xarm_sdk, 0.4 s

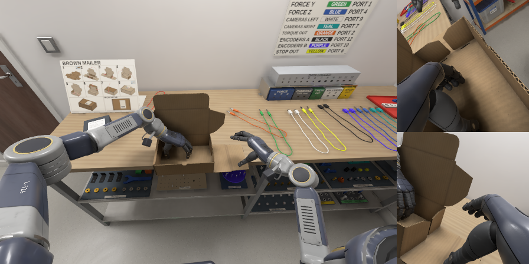R 498 -199 980, 44 50 -74, 81 12 57, 96, tips 15 -9 124, 21 103 125, 4 103 125, -12 103 121, -28 100 105. L 555 46 897, -9 -1 -100, 3 100 -1, 73, tips 14 -2 124, 21 -89 125, 4 -90 124, -13 -90 122, -28 -92 108. Base. Head -5 44. Camera 112 -8 1470, 72 -6 -69, -9 -100 0
right.set_servo_cartesian([497.6, -199.2, 979.8, 142.5, -20.9, 113.8])
right.set_gripper_position(850)
right.move_thumb(15.3, -8.7, 124.1)
right.move_index(21.0, 102.7, 125.2)
right.move_middle(3.9, 102.7, 124.9)
right.move_ring(-12.4, 102.7, 121.4)
right.move_little(-27.6, 99.5, 104.9)
left.set_servo_cartesian([554.8, 45.6, 896.7, -179.3, -5.4, 178.5])
left.set_gripper_position(644)
left.move_thumb(14.3, -2.2, 123.8)
left.move_index(20.7, -89.4, 125.5)
left.move_middle(4.4, -90.5, 123.8)
left.move_ring(-12.9, -90.4, 121.9)
left.move_little(-27.6, -92.2, 108.2)
base.move(0.0, 0.0, 0.0)
head.move(-5.1, 44.0)

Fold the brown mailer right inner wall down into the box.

right.set_servo_cartesian([478.6, -209.5, 955.6, 134.5, -18.3, 118.7])
right.set_gripper_position(623)
right.move_thumb(15.4, 5.4, 124.5)
right.move_index(20.9, 89.8, 125.6)
right.move_middle(4.0, 87.3, 125.4)
right.move_ring(-12.4, 87.8, 121.4)
right.move_little(-27.6, 88.7, 109.0)
left.set_servo_cartesian([552.8, 48.8, 885.2, -179.8, -6.1, 178.3])
left.set_gripper_position(620)
left.move_thumb(15.3, -5.1, 124.5)
left.move_index(20.7, -89.6, 125.5)
left.move_middle(4.4, -90.0, 125.1)
left.move_ring(-12.8, -90.6, 121.9)
left.move_little(-27.2, -92.0, 108.6)
base.move(0.1, -0.2, 0.0)
